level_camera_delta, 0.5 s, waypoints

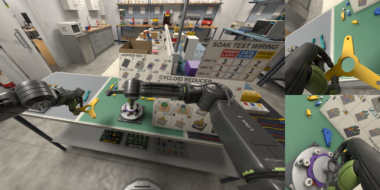R -66 429 401, 0 100 -1, -10 1 100, 18, tips 17 22 107, 18 66 108, 6 45 65, -10 42 57, -22 42 52. L -313 375 316, 0 100 1, 21 1 -98, 12, tips 17 -26 110, 18 -61 110, 6 -45 63, -10 -43 56, -22 -42 51. Base. Head 0 41. Camera 1395, 0 66 75, 100 0 0

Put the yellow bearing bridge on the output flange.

R500505500500500500485t500501499i501495498m500500500r500500500l500500500 L500500500500500500488t500484490i505521485m500500500r500500500l500500500 B500500500 E501500
